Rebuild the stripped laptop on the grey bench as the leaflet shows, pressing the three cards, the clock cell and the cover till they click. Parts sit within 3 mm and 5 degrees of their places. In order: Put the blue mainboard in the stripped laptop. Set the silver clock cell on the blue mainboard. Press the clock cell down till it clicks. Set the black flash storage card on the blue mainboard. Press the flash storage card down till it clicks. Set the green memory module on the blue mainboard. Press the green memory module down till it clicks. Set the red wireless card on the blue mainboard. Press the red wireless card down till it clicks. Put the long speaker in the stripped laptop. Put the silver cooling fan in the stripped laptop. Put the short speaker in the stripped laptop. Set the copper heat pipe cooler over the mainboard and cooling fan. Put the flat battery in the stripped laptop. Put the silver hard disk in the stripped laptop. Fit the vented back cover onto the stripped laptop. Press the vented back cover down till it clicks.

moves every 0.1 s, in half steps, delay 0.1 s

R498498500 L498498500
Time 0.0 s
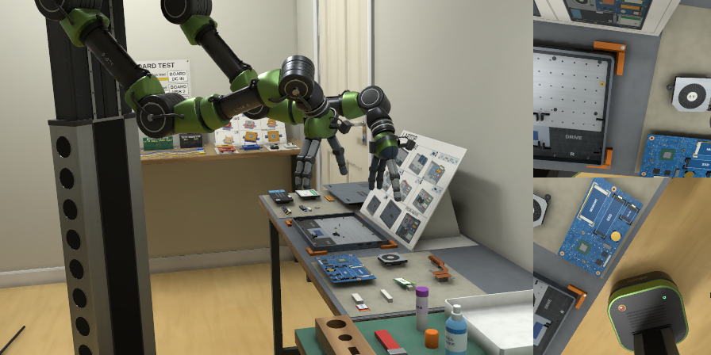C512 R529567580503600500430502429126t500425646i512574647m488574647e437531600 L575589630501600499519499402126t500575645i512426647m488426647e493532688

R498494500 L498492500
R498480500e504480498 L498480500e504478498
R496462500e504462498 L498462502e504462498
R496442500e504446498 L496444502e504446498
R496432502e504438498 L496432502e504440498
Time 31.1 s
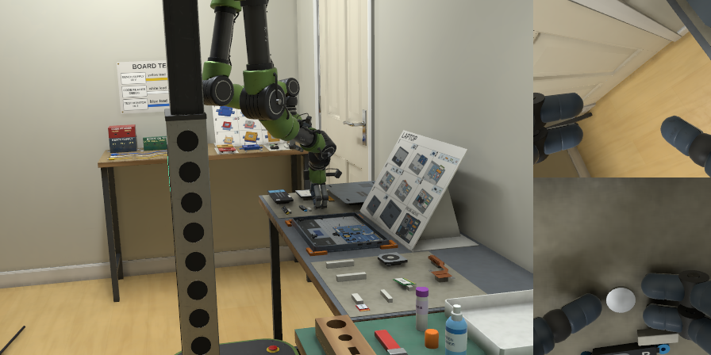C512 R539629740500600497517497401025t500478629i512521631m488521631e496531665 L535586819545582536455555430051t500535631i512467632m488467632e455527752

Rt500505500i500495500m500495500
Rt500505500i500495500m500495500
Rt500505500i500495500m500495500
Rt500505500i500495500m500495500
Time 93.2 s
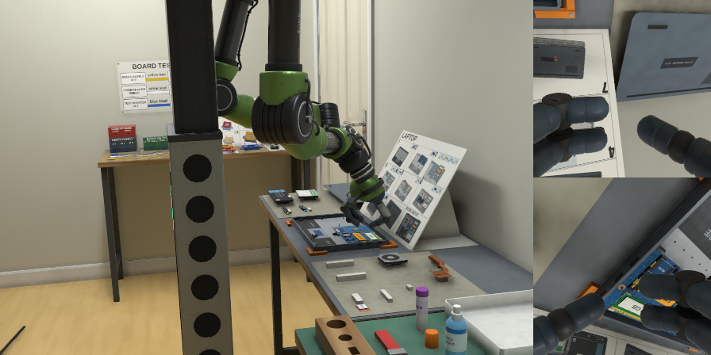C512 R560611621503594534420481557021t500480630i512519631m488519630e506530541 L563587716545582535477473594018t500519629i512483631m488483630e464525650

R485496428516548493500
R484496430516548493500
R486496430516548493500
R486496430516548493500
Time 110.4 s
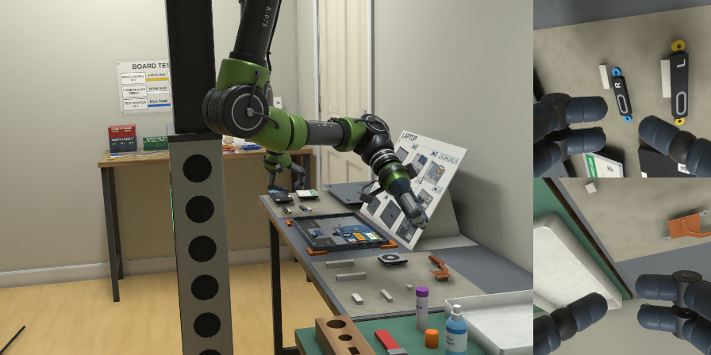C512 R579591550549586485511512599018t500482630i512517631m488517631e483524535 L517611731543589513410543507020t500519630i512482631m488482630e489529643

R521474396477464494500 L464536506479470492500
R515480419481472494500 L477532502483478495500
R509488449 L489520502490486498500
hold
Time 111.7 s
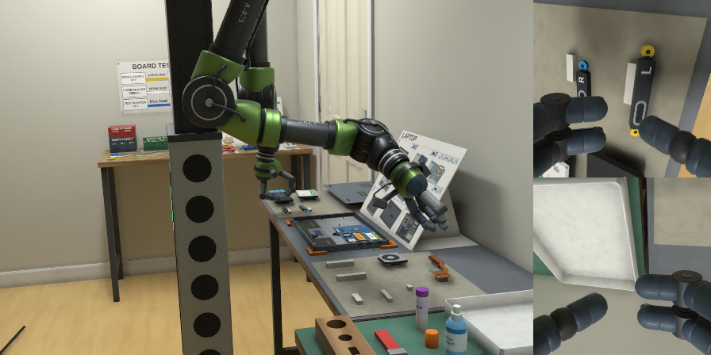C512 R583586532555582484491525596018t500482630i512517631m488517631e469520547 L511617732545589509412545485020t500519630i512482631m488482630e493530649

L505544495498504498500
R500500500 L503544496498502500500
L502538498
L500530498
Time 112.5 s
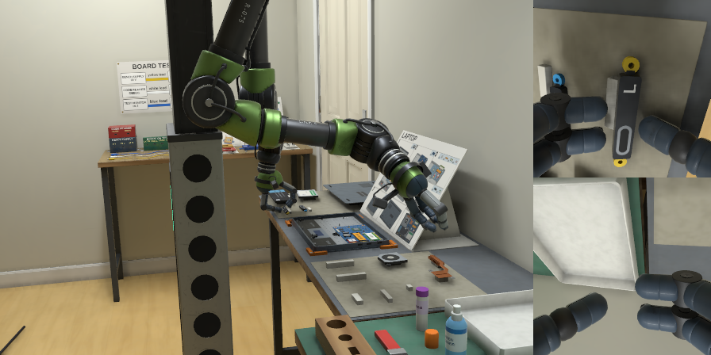C512 R583586532555582484491525596018t500482630i512517631m488517631e469520547 L511627731545589507412546486020t500519630i512482631m488482630e493530653

Lt500496500i500504500m500504500
Lt500495500i500505500
Lt500495500i500505500m500505500
Lt500495500i500505500m500505500
Lt500495500i500505500m500505500
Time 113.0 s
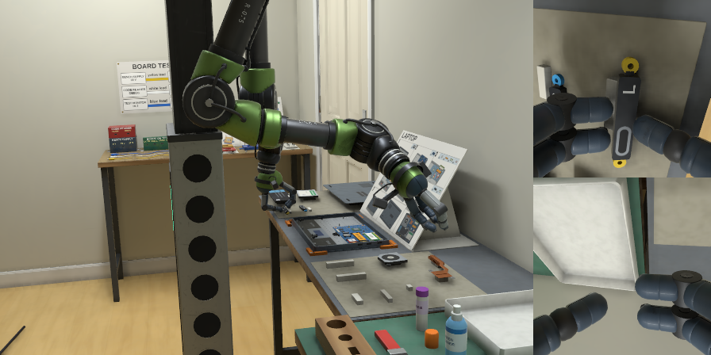C512 R583586532555582484491525596018t500482630i512517631m488517631e469520547 L511627731545589507412546486012t500515629i512486631m488486630e493530653

Lt500495500i500505500m500505500
Lt500495500i500505500m500505500
Lt500499499i500501499m500501499
Lt500496497i500503498m500502498
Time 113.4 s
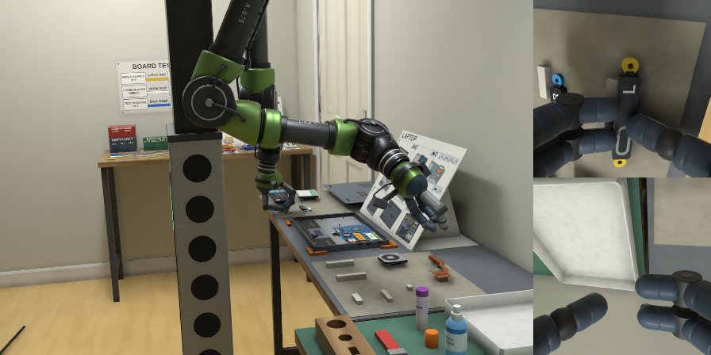C512 R583586532555582484491525596018t500482630i512517631m488517631e469520547 L511627731545589507412546486004t500511631i512490632m488490631e493530653

L500502500i500503497
hold
Li500503498
hold
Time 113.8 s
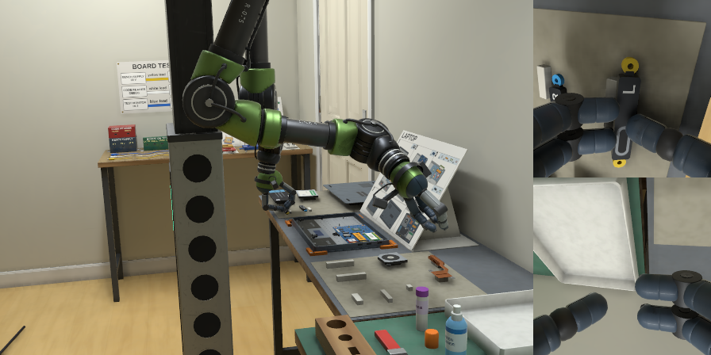C512 R583586532555582484491525596018t500482630i512517631m488517631e469520547 L511627731545589507412546486005t500511630i512490631m488490631e493530653

hold
L500492500
L500482500
L500466500499500504500
L500450498499500508500
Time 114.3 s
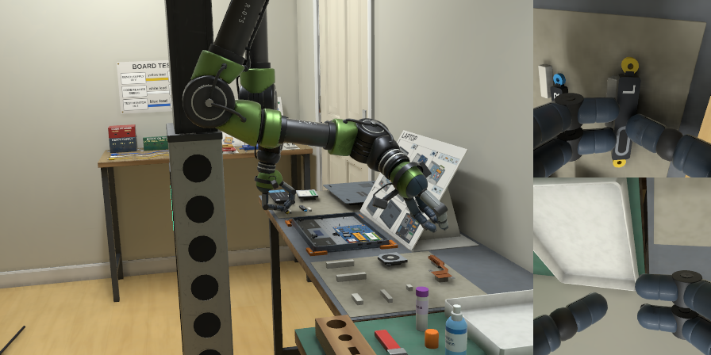C512 R583586532555582484491525596018t500482630i512517631m488517631e469520547 L511626731545589507412546486005t500511630i512490631m488490631e493530653

L496432487496500520500
L491426470494500531500
L481440438493500541500
L472464408491500547500
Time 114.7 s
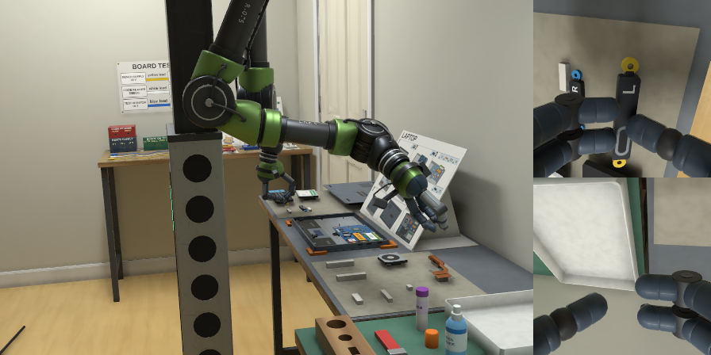C512 R583586532555582484491525596018t500482630i512517631m488517631e469520547 L511617730538592506409538485005t500511630i512490631m488490631e492530649

L470484385489500549500
L480494376491500549500
L511498382493500539500
L546498392495500526500
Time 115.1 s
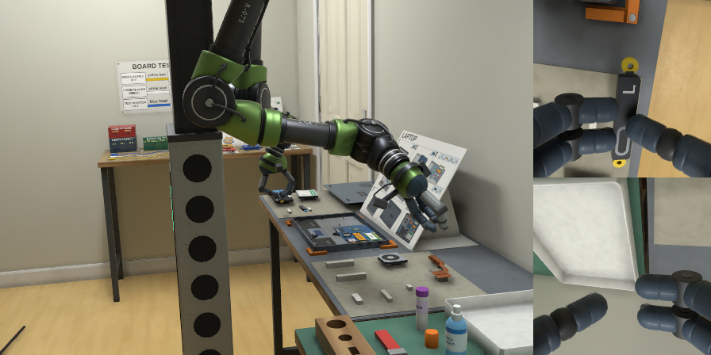C512 R583586532555582484491525596018t500482630i512517631m488517631e469520547 L506613714513599502402513484005t500511630i512490631m488490631e485528641

L582500405
L600502410
L587510404
L559518401499500496500
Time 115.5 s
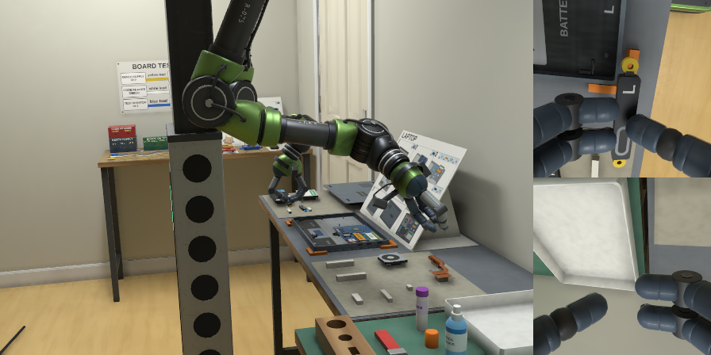C512 R583586532555582484491525596018t500482630i512517631m488517631e469520547 L515613698501600501401501484005t500511630i512490631m488490631e475527643

L523532417
L498540445
L489534472
hold
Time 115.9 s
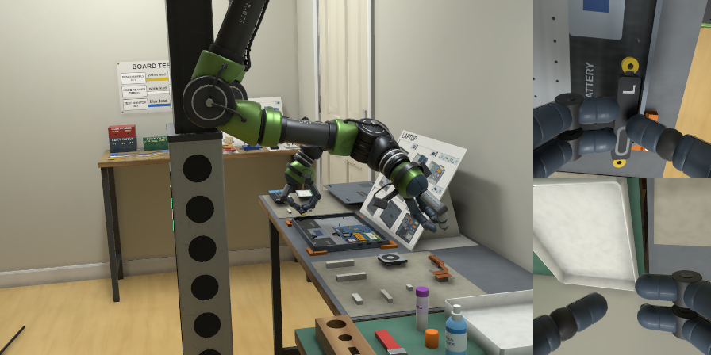C512 R583586532555582484491525596018t500482630i512517631m488517631e469520547 L522616685502600502401502484005t500511630i512490631m488490631e469526648

hold
hold
L500502500498500500500
hold
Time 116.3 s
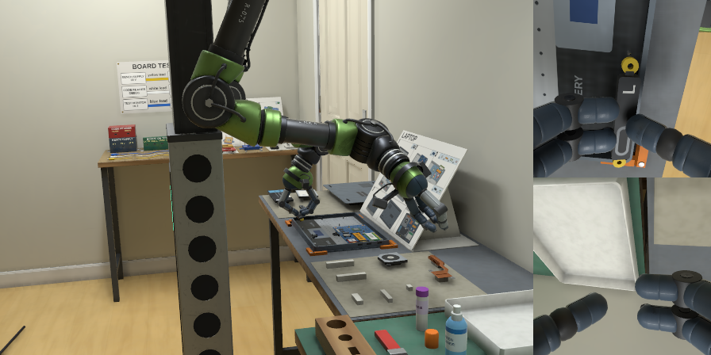C512 R583586532555582484491525596018t500482630i512517631m488517631e469520547 L520619684503600501401503484005t500511630i512490631m488490631e469526647

hold
L502508500499500508500
L504514503498500514500
L505520505497498518500
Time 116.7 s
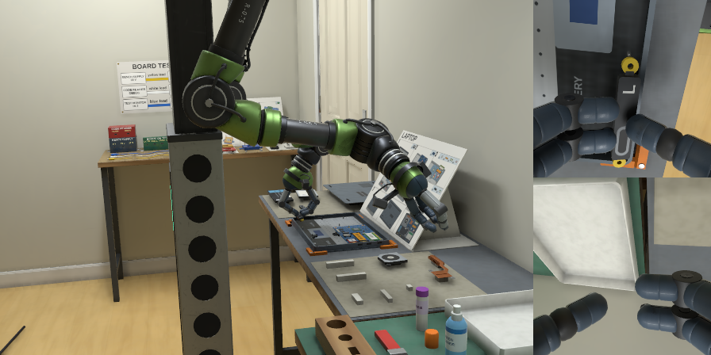C512 R583586532555582484491525596018t500482630i512517631m488517631e469520547 L520620684502600500401502484005t500511630i512490631m488490631e469526648

L505520505497498516500
L502522502498498512500
L500520500
L498516500
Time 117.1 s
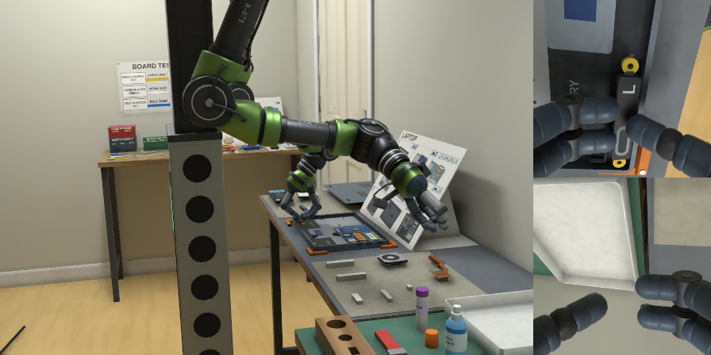C512 R583586532555582484491525596018t500482630i512517631m488517631e469520547 L521623684494600499402493483005t500511630i512490631m488490631e475528651

hold
hold
R500500500
hold
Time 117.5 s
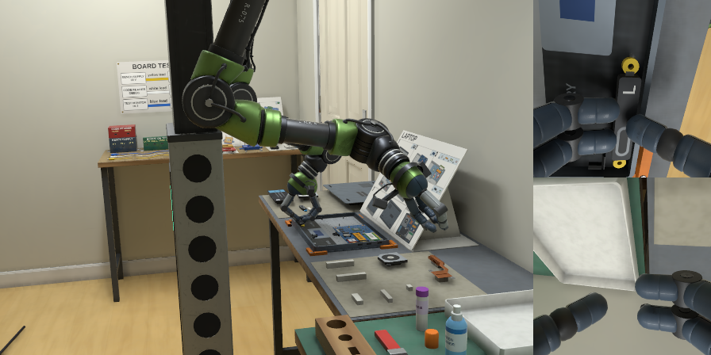C512 R583586532555582485491525597018t500482630i512517631m488517631e469520547 L521624684492600499402492483005t500511630i512490630m488490630e476528652

hold
L501502494500502500500
L502500490
Lt500496497i500502500
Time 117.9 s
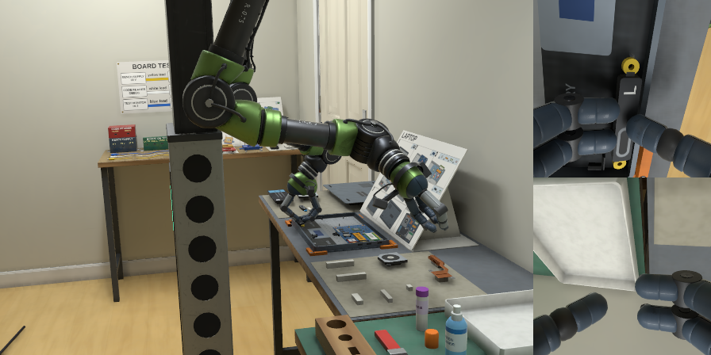C512 R583587532555582484491525596018t500482630i512517631m488517631e469520547 L521624684492600499402492483005t500511630i512490630m488490630e476529652

L499500492
hold
hold
L500498500
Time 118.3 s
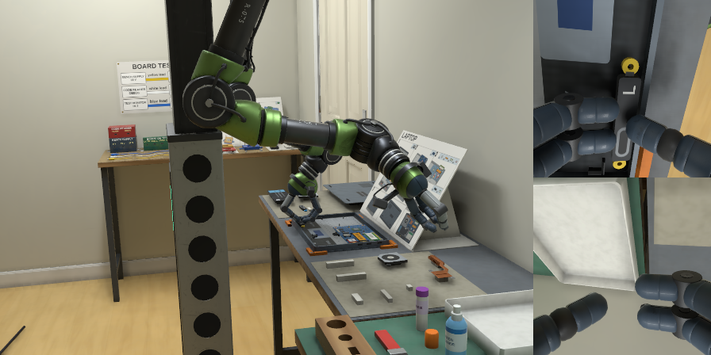C512 R583587532555582484491525596018t500482630i512517631m488517631e469520547 L521624683492600499402492483005t500511629i512489631m488489630e476528652

hold
L500500500498500500500
L500502500495500505500
L500504500494500511500
L502502502494500511500
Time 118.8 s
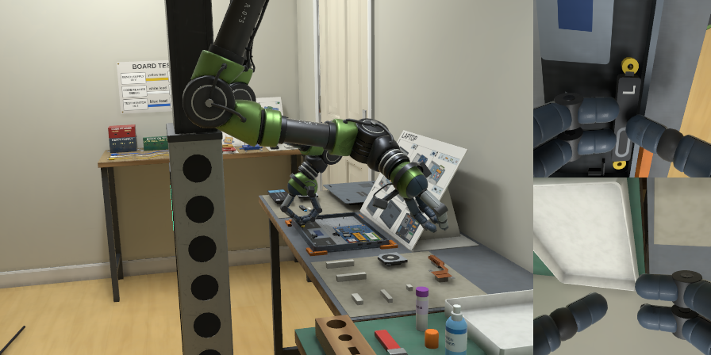C512 R583586532555582484491525596018t500482630i512517631m488517631e469520547 L521624683492600498402491483005t500511629i512489631m488489630e476528653

hold
hold
L500500500
hold
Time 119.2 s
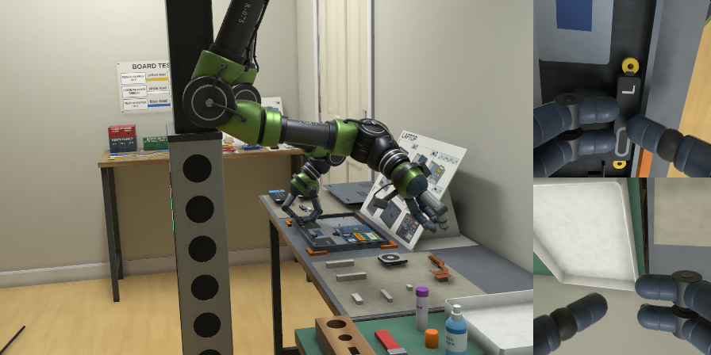C512 R583587532555582484491525596018t500482630i512517631m488517631e469520547 L521625683487599495402486484005t500511629i512489631m488489630e479529654

hold
Lt500498499i500501499m500501499
Lt500500501i500501500m500501500
Lt500502500i500498500m500498500
Lt500503500i500497500m500497500
